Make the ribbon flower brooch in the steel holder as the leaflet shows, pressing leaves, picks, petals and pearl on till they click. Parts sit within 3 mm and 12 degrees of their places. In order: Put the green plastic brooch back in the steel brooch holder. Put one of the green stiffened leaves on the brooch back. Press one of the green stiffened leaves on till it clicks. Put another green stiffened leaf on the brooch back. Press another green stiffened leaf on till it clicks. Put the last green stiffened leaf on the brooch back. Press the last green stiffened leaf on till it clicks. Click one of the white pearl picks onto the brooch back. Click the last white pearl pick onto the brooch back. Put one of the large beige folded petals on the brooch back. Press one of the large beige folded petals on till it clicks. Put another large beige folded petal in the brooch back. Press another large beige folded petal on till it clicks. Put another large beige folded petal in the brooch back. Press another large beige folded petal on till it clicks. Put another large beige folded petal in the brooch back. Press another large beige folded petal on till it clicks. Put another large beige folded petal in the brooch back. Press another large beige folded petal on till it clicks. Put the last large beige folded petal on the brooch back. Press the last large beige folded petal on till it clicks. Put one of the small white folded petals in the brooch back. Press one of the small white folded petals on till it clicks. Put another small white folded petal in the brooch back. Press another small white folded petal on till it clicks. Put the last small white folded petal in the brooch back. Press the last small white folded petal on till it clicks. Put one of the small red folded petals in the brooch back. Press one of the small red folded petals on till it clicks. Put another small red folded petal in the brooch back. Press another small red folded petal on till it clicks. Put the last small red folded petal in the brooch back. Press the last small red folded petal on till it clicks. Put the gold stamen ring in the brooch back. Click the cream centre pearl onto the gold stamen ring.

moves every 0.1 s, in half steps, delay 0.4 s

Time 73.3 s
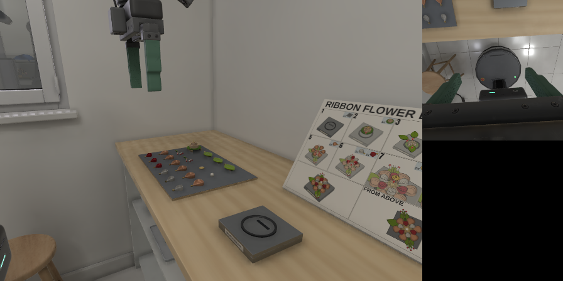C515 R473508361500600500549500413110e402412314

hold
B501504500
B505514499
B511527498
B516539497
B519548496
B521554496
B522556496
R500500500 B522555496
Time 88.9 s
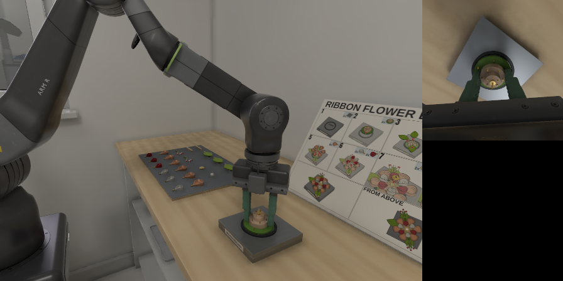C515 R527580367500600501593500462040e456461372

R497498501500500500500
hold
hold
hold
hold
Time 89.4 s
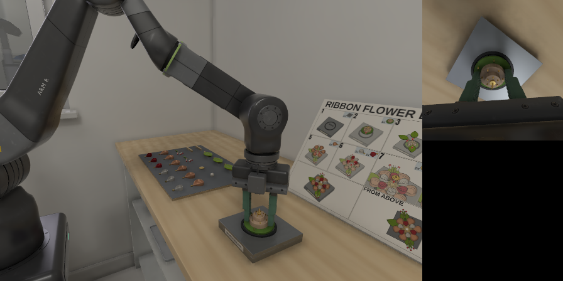C515 R527580367501600500593499462040e456461372

hold
hold
R498498499499502502500
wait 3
R497504501
R497508501
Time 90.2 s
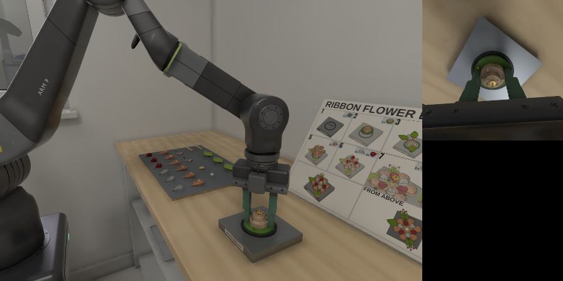C515 R527580367500600500592500462040e456461372

R497498501
hold
hold
hold
hold
hold
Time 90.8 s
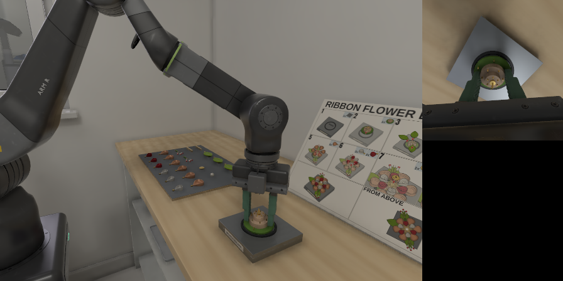C515 R527580367500600500592500462040e456461372

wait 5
R497502501
R497506501
R497510501
R500510500
R498498499
hold
hold
hold
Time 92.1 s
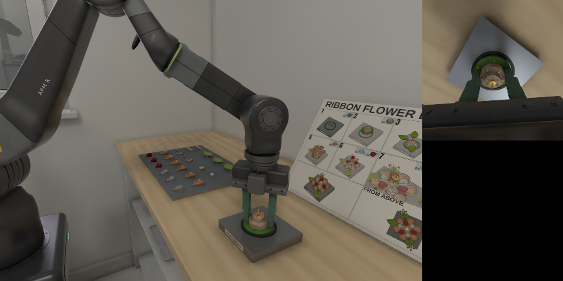C515 R527580367500600500592500462040e456462372

hold
R499498502
hold
R498498499495500502500
R497498498491498504500
R497500501488498505500
R497500501489500503500
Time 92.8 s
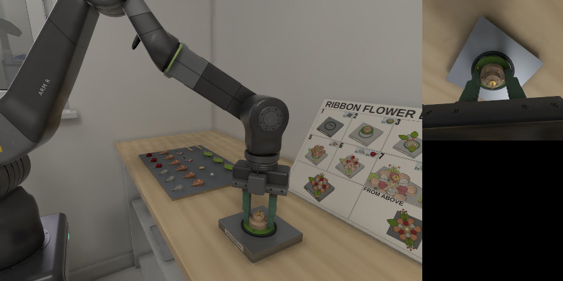C515 R527580367500600500592500462040e456462372

R497500501489500503500
R498502499491500504500
hold
R497502501
R497502501
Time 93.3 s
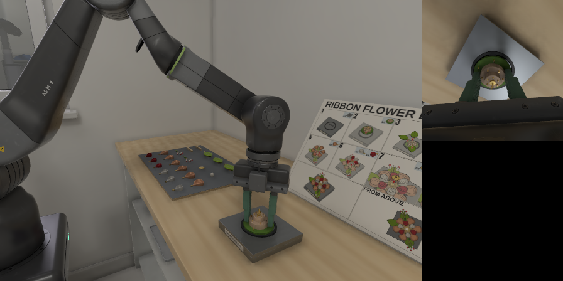C515 R527580367497600492593500462040e457463374

R497504501
hold
R497498501
hold
hold
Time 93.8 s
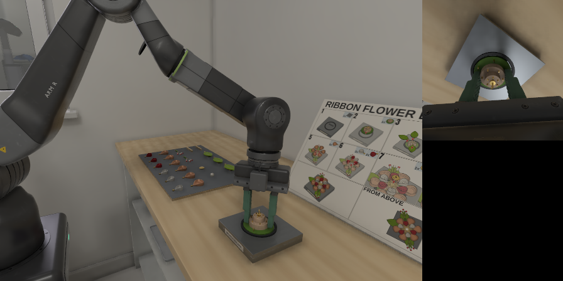C515 R527581367495599488593500462040e458464375

hold
hold
hold
R498498499500500500512
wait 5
R497496501
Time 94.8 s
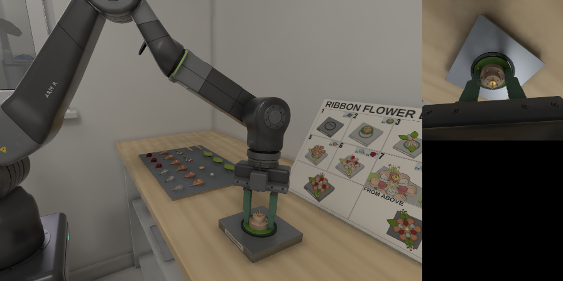C515 R527581367495599488593500462040e458464375

R497476501
R498452503500502500500
R497444510501508498500
R496450523501518498500
R492470558503544499500
R489490593503568499500
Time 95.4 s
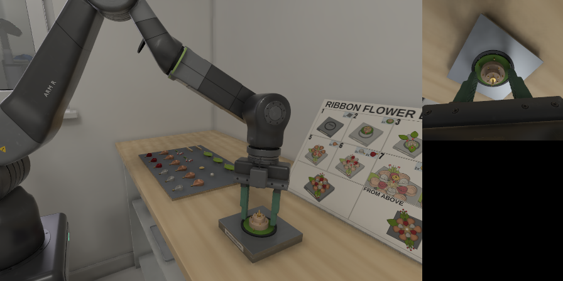C515 R527578367495599488593500462052e457463375

R485500616504582498500
R483498626505588496500
R484498629503592495500
R486500630502592497500
R488500631502592497500
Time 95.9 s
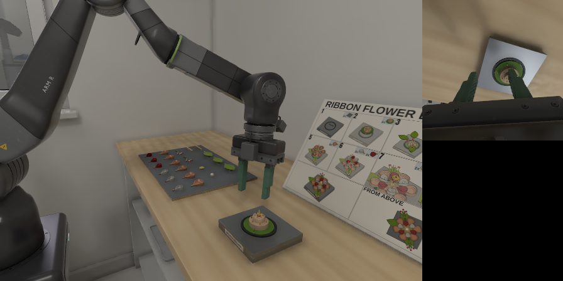C515 R525569382493599492571500429052e452460379

R486498630501592494500
R487498628501590494500
R487498628500590496500
R488500627498592495500
R487502619498590495500
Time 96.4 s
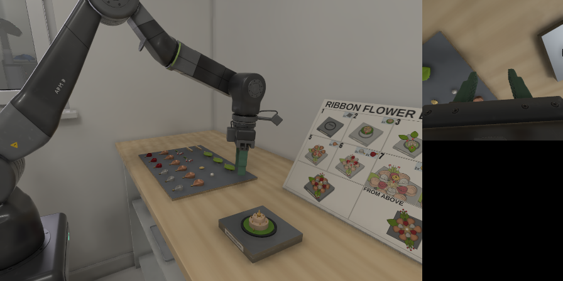C515 R522570414493600499501499400052e450462393

R490518595499574497500
R492534567498556499500
R496538535500532500500
R499530511501510498500
R499516497
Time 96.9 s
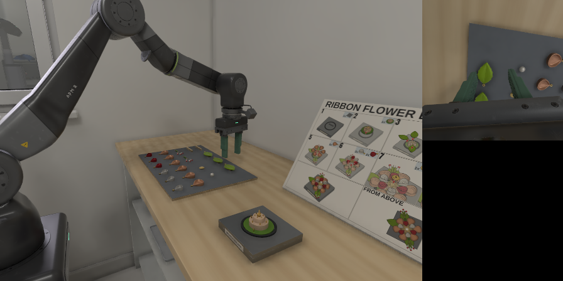C515 R518570451500600500421500439052e447468409

hold
hold
hold
hold
hold
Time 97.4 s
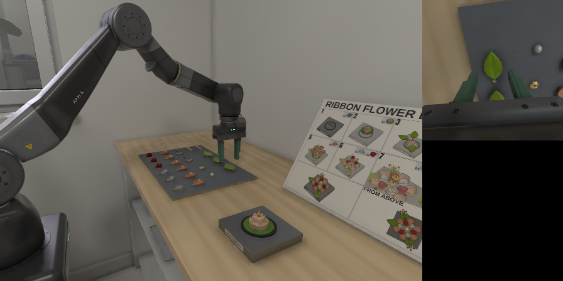C515 R518578458500600499411500455052e448474416

R500498496
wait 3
R499516497
R498532496
R498530496
R499518497
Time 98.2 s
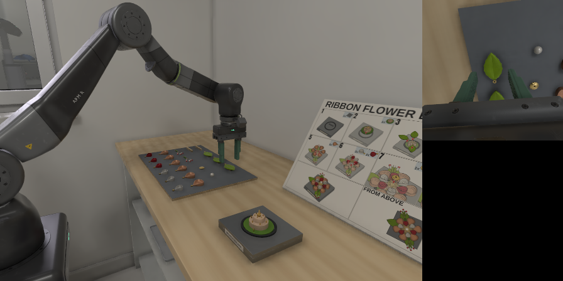C515 R518578458500600500411500455052e448474415

R498508499
R498504499
hold
hold
R501498498500500500468
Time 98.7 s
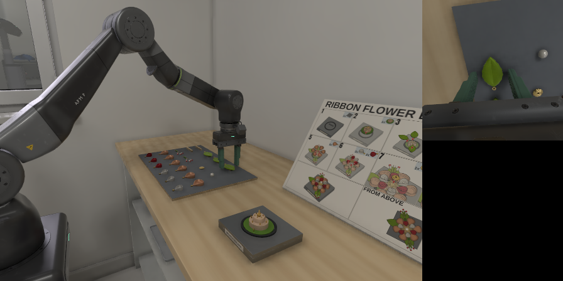C515 R518583458500600500411500455052e450476417

hold
hold
R498498499
hold
hold
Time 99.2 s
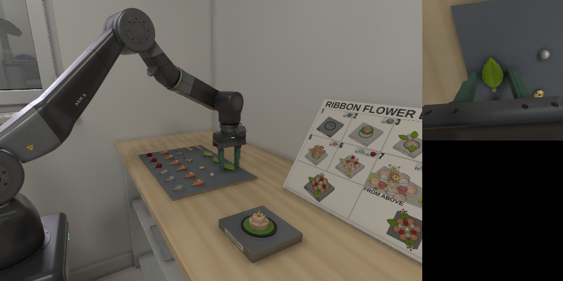C515 R518584458500600499411500455052e450476417

R498496499
R499490497
R499484497
R499476497
R498470499
R498478499
hold
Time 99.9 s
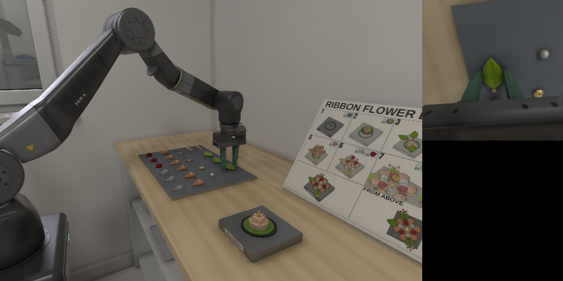C515 R518584458500600499411500455036e450476417

hold
R499474477500504500500
R500450452502508501500
R500448415502516501500
R499464384500524500500
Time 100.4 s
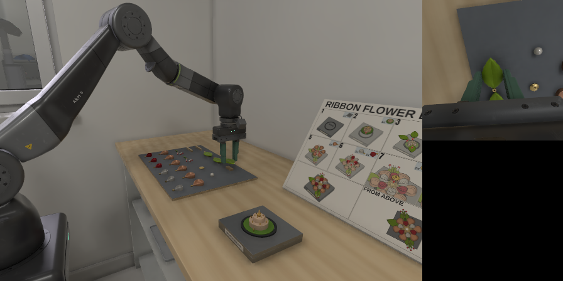C515 R518579458500600500411500455036e449474416

R501480369500534500500
R502492368500540500500
R500500367497544501500
R501500365497546501500
R501498365498544499500
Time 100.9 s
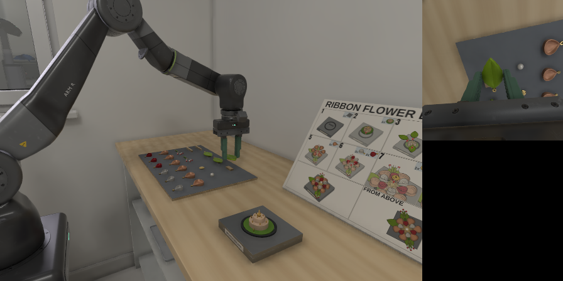C515 R518570441500600500406500466036e446464404

R500498367500544500500
R502498368500544500500
R502500368498544499500
R500500367497540501500
R500498371497536501500
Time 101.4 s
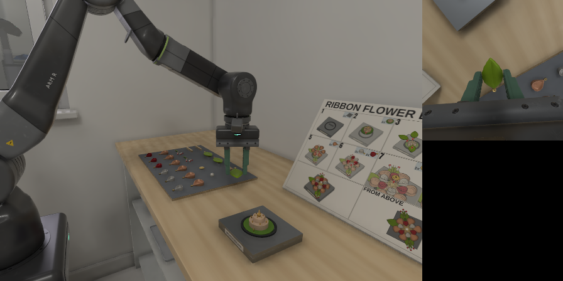C515 R519569404500600500400500506036e445457387

R500498387498528499500
R500504410498518499500
R500522447498510499500
R500538479
R498542496
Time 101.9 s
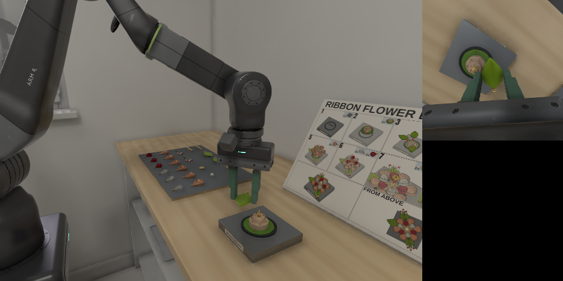C515 R519569368500600500410500544036e446454371

R497534501
R497520501
hold
hold
hold
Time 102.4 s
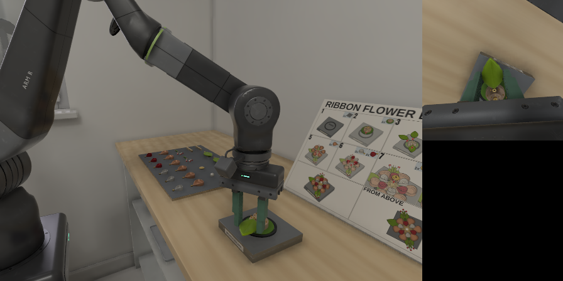C515 R520575355500600500415500552036e450457366

R499498502
hold
R498498503
hold
R496498502
hold
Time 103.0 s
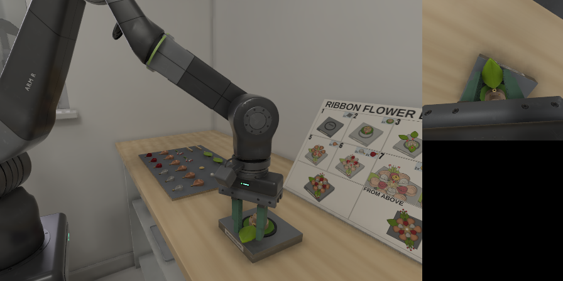C515 R520579355500600500414500552036e452458366

hold
hold
R500500500
R500502500500498500500
R498504499
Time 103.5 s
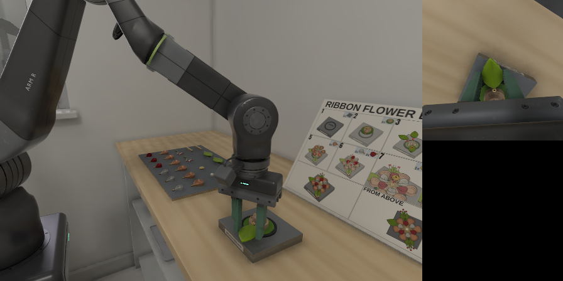C515 R520579355500600500414500552036e451458366

R497504498
R498504499
R497506501
R497508501
R497506501
hold
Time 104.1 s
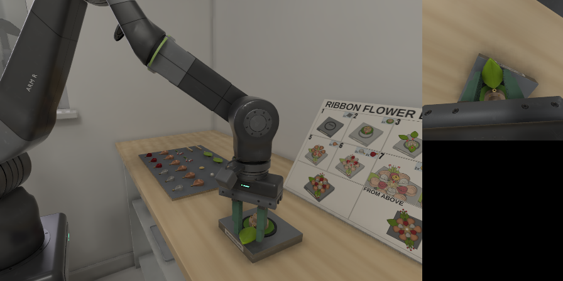C515 R520580355500600500414500551036e452458366

R497500501
hold
hold
R498498499500500500510
R498498499500500500507
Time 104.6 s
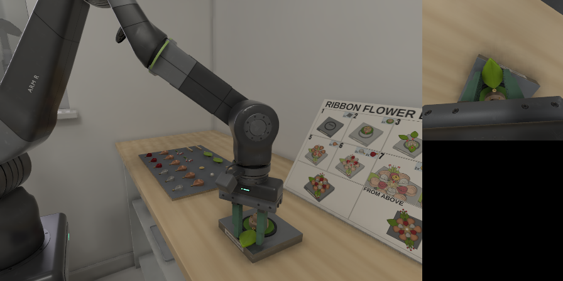C515 R520582355500600500414500551036e453459366

hold
hold
R499496502
R501484507
R504472514500500500475
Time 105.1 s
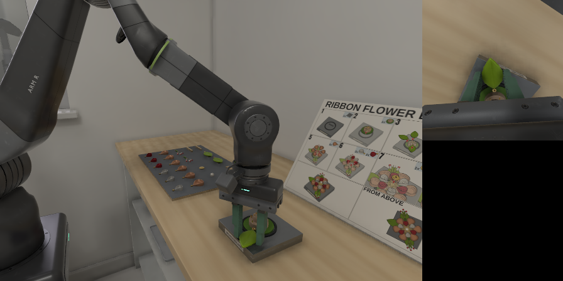C515 R520582355500600500414500551042e453459366

R509480521
R511496525
R509500517
hold
R497498501
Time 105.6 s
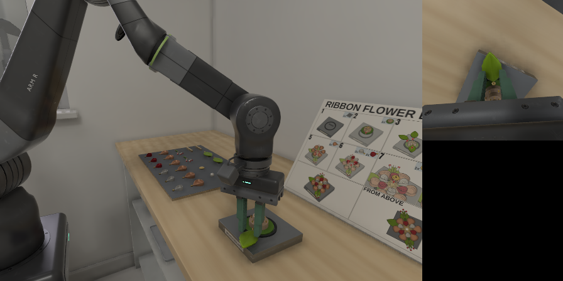C515 R521578357500600500414500551018e452458367

R497500501501500498490
hold
hold
hold
hold
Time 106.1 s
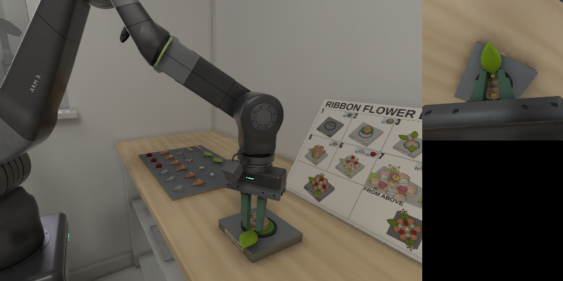C515 R523578360500600500414500551018e453459368

R497506501
R497514501
R497516501
R498510499
R498512499
R498516499
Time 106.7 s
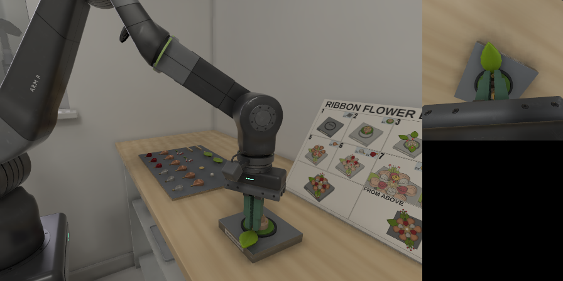C515 R523579360500600500414500551006e453459368

hold
hold
R498490499499500502540
R497466501499500502540
R499442506500500500540
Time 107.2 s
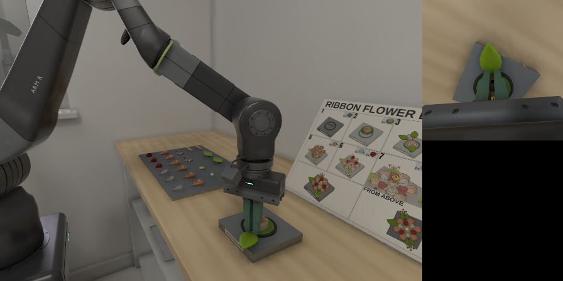C515 R523581360501600500414501551005e454460368

R496436516500498500540
R491458548500494500540
R489486581500488500528
R484498608500480500500
R484498622500474500500
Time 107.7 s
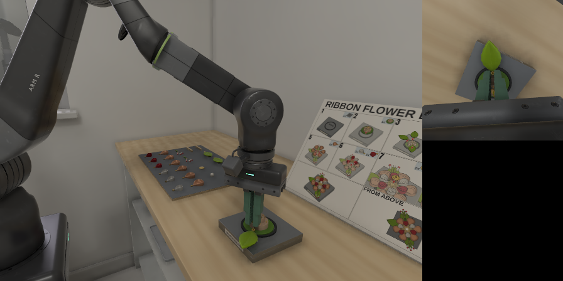C515 R523575361500600500414500551006e451457368

R482498628500468500500
R482500628500464500500
R482498628500464500500
R482498628502462501500
R482498628503462499500
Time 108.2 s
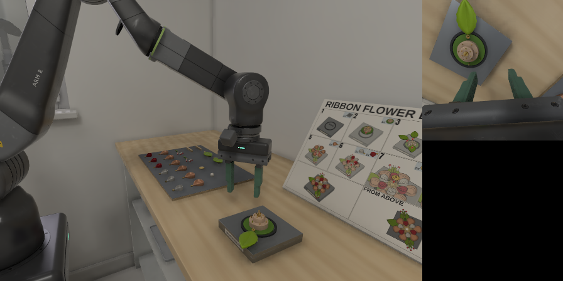C515 R520569383500600500407500538052e445455378

R482500628503462499500
R482498628502462501500
R482500628502462501500
R483500626500462500500
R483498626500464500500
